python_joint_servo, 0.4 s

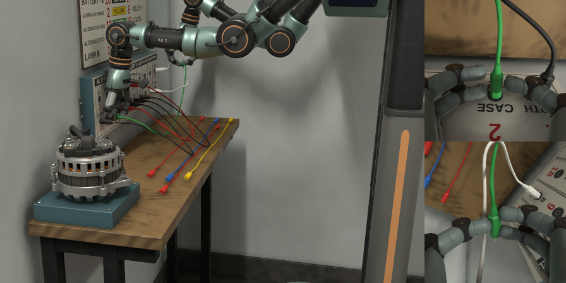R joints 27 2 93 2 -107 -39, 589 -248 220, 22 0 -97, 76 63 18, 6, tips 0 -12 130, 12 11 131, -12 11 131. L joints 43 -8 51 -6 -85 -86, 661 160 130, 14 0 -99, 1 100 0, 17, tips 0 18 130, 12 -17 130, -12 -17 130. Torso joints 819. Base. Camera 101 1460 501, 20 -93 -30, -98 -22 1
right.servo_j([0.479, 0.032, 1.622, 0.037, -1.872, -0.676])
right.gripper.move(0.006)
right.move_thumb(0.000, -0.012, 0.130)
right.move_index(0.012, 0.011, 0.131)
right.move_middle(-0.012, 0.011, 0.131)
left.servo_j([0.744, -0.140, 0.884, -0.112, -1.484, -1.493])
left.gripper.move(0.017)
left.move_thumb(0.000, 0.018, 0.130)
left.move_index(0.012, -0.017, 0.130)
left.move_middle(-0.012, -0.017, 0.130)
torso.move(0.819)
base.move(0.000, 0.000, 0.000)

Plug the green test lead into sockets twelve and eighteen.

right.servo_j([0.483, 0.040, 1.661, 0.045, -1.907, -0.675])
right.gripper.move(0.000)
right.move_thumb(0.000, 0.005, 0.117)
right.move_index(0.012, -0.004, 0.122)
right.move_middle(-0.012, -0.005, 0.122)
left.servo_j([0.741, -0.140, 0.890, -0.113, -1.486, -1.494])
left.move_thumb(0.000, 0.018, 0.129)
